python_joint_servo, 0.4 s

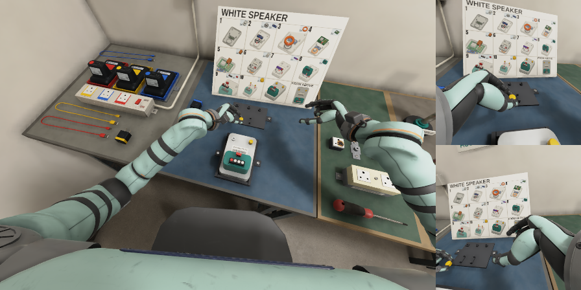R joints 7 53 -4 134 55 -63 103, 460 -230 152, 33 72 -62, 91 -42 0, 33, tips 13 8 105, 13 70 105, 5 37 62. L joints 30 18 -35 106 39 -61 88, 490 -45 66, 3 -78 -63, -100 -3 0, 2, tips 13 -30 105, 13 -52 106, 6 -37 55. Torso joints 234. Base. Head 4 54. Camera 133 4 539, 47 4 -88, 7 -100 -1
right.servo_j([0.115, 0.924, -0.064, 2.330, 0.959, -1.094, 1.804])
right.gripper.move(0.033)
right.move_thumb(0.013, 0.008, 0.105)
right.move_index(0.013, 0.070, 0.105)
right.move_middle(0.005, 0.037, 0.062)
left.servo_j([0.529, 0.307, -0.608, 1.856, 0.673, -1.061, 1.528])
left.gripper.move(0.002)
left.move_thumb(0.013, -0.030, 0.105)
left.move_index(0.013, -0.052, 0.106)
left.move_middle(0.006, -0.037, 0.055)
torso.move(0.234)
base.move(0.000, 0.000, 0.000)
head.move(0.071, 0.947)

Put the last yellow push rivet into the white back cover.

right.servo_j([0.117, 0.924, -0.065, 2.328, 0.959, -1.095, 1.804])
right.move_middle(0.006, 0.037, 0.062)
left.servo_j([0.340, 0.347, -0.621, 2.099, 0.598, -1.145, 1.582])
left.gripper.move(0.000)
left.move_thumb(0.013, -0.038, 0.103)
left.move_index(0.014, -0.045, 0.104)
left.move_middle(0.005, -0.037, 0.054)
